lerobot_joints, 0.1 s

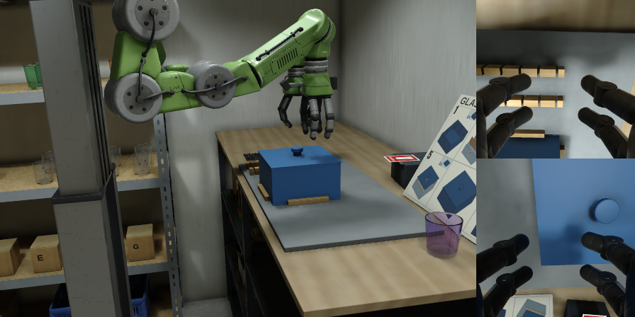R joints -19 -15 95 37 111 159 40, 477 -60 196, 0 1 -100, 0 100 1, 49, tips 18 -32 147, 18 32 146, -18 33 147, -18 -32 146. L joints 11 -9 85 35 122 146 -69, 518 279 153, 0 0 -100, 100 1 0, 46, tips 19 31 146, 18 -31 146, -18 -31 146, -18 32 147. Torso joints 810. Base. Camera 134 -1187 452, 12 96 -26, 99 -14 -5
{"right_j1.pos": -19.0, "right_j2.pos": -14.8, "right_j3.pos": 95.1, "right_j4.pos": 36.8, "right_j5.pos": 110.6, "right_j6.pos": 159.0, "right_j7.pos": 39.6, "right_grip.pos": 39, "right_thumb_x.pos": 18.1, "right_thumb_y.pos": -32.5, "right_thumb_z.pos": 146.5, "right_index_x.pos": 18.4, "right_index_y.pos": 32.4, "right_index_z.pos": 146.4, "right_middle_x.pos": -18.4, "right_middle_y.pos": 32.7, "right_middle_z.pos": 146.6, "right_ring_x.pos": -18.4, "right_ring_y.pos": -32.3, "right_ring_z.pos": 146.5, "left_j1.pos": 10.6, "left_j2.pos": -8.5, "left_j3.pos": 84.9, "left_j4.pos": 35.5, "left_j5.pos": 121.7, "left_j6.pos": 145.9, "left_j7.pos": -68.7, "left_grip.pos": 37, "left_thumb_x.pos": 18.6, "left_thumb_y.pos": 31.2, "left_thumb_z.pos": 146.1, "left_index_x.pos": 18.4, "left_index_y.pos": -31.2, "left_index_z.pos": 146.4, "left_middle_x.pos": -18.4, "left_middle_y.pos": -31.2, "left_middle_z.pos": 146.2, "left_ring_x.pos": -18.4, "left_ring_y.pos": 31.8, "left_ring_z.pos": 146.6, "t1.pos": 810.1, "forward.pos": 0.0, "left.pos": 0.0, "turn_left.pos": 0.0}

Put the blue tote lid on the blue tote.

{"right_j1.pos": -12.3, "right_j2.pos": -10.4, "right_j3.pos": 92.9, "right_j4.pos": 35.0, "right_j5.pos": 109.2, "right_j6.pos": 160.1, "right_j7.pos": 31.8, "right_grip.pos": 39, "right_thumb_x.pos": 18.1, "right_thumb_y.pos": -32.2, "right_thumb_z.pos": 146.5, "right_index_x.pos": 18.4, "right_index_y.pos": 32.7, "right_index_z.pos": 146.3, "right_middle_x.pos": -18.4, "right_middle_y.pos": 33.4, "right_middle_z.pos": 146.5, "right_ring_x.pos": -18.4, "right_ring_y.pos": -32.2, "right_ring_z.pos": 146.4, "left_j1.pos": 10.6, "left_j2.pos": -8.5, "left_j3.pos": 84.9, "left_j4.pos": 35.5, "left_j5.pos": 121.7, "left_j6.pos": 145.9, "left_j7.pos": -68.7, "left_grip.pos": 37, "left_thumb_x.pos": 18.6, "left_thumb_y.pos": 31.0, "left_thumb_z.pos": 146.1, "left_index_x.pos": 18.4, "left_index_y.pos": -31.4, "left_index_z.pos": 146.4, "left_middle_x.pos": -18.4, "left_middle_y.pos": -31.9, "left_middle_z.pos": 146.1, "left_ring_x.pos": -18.4, "left_ring_y.pos": 32.2, "left_ring_z.pos": 146.6, "t1.pos": 810.4, "forward.pos": -0.2, "left.pos": 0.1, "turn_left.pos": 0.0}
